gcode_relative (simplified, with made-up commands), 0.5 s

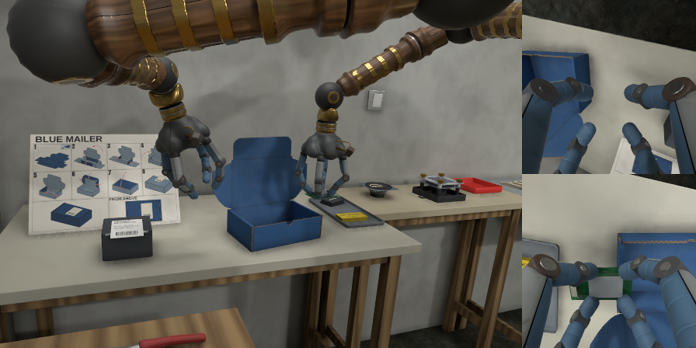R 679 -84 137, 2 0 -100, 71 71 1, 45, tips 0 -33 177, 32 -1 177, -2 32 177, -34 1 177. L 682 304 192, -1 -34 -94, -70 67 -24, 61, tips 0 41 179, 41 0 179, 0 -40 179, -41 0 179. Base. Camera -192 643 457, 84 -49 -24, -50 -87 5

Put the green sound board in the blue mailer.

T1 G91 G1 X25.1 Y82.2 Z-29.5 A0.0 B-1.4 C-0.1 S30.0
T1 M100 (index) 0.0 1.3 -0.1
T1 M100 (middle) 1.2 0.0 0.0
T2 G91 G1 X0.0 Y0.0 Z0.0 A0.0 B0.0 C0.0 S61.3
